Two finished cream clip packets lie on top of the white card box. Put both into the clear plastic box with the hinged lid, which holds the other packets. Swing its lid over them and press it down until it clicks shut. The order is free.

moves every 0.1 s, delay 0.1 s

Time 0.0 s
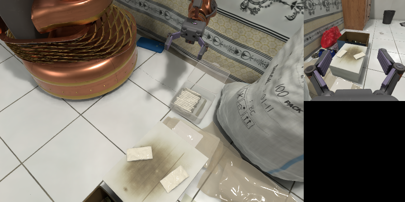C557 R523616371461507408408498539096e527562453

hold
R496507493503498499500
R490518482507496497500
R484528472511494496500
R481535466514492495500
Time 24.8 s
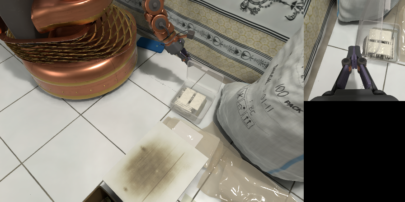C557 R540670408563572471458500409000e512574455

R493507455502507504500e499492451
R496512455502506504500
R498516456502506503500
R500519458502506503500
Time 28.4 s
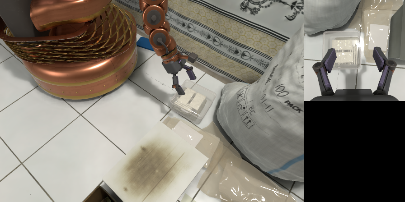C557 R534663375551579466444500417080e509559421

hold
hold
hold
hold
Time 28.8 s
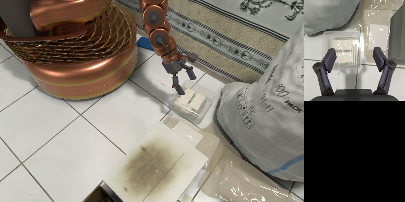C557 R534663375551579466444500417080e509559421

done
